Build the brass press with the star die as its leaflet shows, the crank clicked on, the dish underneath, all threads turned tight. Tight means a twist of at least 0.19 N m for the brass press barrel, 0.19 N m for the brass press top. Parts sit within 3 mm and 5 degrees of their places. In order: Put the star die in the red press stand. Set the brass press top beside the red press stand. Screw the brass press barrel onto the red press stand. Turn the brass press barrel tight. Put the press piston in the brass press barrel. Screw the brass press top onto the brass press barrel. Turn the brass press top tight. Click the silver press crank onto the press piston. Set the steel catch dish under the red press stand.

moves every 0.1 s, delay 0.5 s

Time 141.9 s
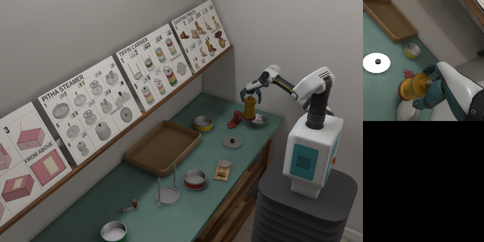C534 R602815759502600501403502525077t515500624i524592626m506593625r490540566l479539560e668780689

R501498499500483500500
R500498498500486499500t500512500i500491499m500489500
R499498496501495499500t500513500i500490499m500488500
R501498496501506499500t500512500i500489500m500488500
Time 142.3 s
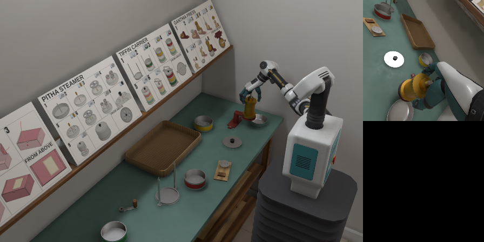C534 R602815759502600501401502484077t515500624i524592626m506593625r490540566l479539560e651779692

R504498497501515500500t500503500i500501500m500501500
R504498497501520501500t502511500i499497501m500497500r500500498l500501498
R503498497500521500500t503519499i499492500m500492499r500500497l501500497
R501498497500522500500t504520499i499489500m500489499l501500497
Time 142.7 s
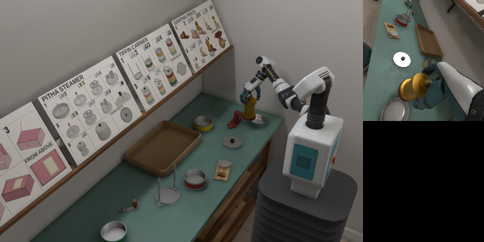C534 R602815760502600500408502461073t515503624i524590626m506591625r490540566l479539560e636768694

R501498498501525501500t504520498i499486499m500486498r500500497l501501497
R501498497501532501500i499486499r500500497l501501498
R501498497501537500500l500500498
R501498497501539501500t503521497r500500497l500500498
